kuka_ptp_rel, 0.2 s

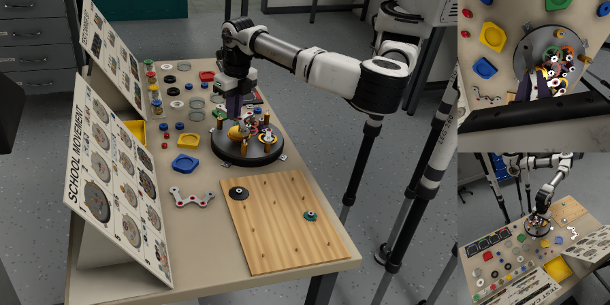R joints -56 99 87 120 80 88 -1, 658 -31 109, 0 0 -100, -89 -46 0, 13. Torso joints 658. Base. Camera 920 881 702, -21 -77 -61, -97 24 4

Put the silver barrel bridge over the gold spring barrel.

PTP_REL {A1 0.11, A2 -0.42, A3 0.83, A4 0.01, A5 0.77, A6 -0.50, A7 -0.01}
GRIP(0.0)
